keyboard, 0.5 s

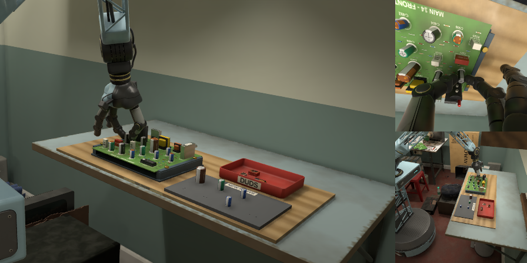R -192 343 1204, 10 96 26, -88 -4 47, 11, tips 0 -18 175, 30 95 176, 0 16 177, -30 96 175. Base. Camera 1213, 2 26 97, 100 -8 0

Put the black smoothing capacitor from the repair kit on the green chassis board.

> a1 f2 x11 index 0 -2 0 middle 0 -1 -1
